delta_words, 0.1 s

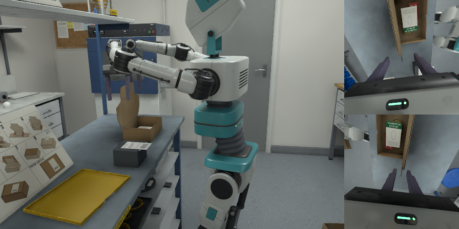R -219 285 1639, 6 100 7, -97 4 22, 36. L -274 285 1389, 1 100 -10, 97 -4 -22, 88. Base. Camera 1400, -1 26 96, 100 3 0

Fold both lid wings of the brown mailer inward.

R left 1 down 21 L left 1 down 21 away 1 ccw 1 close 40
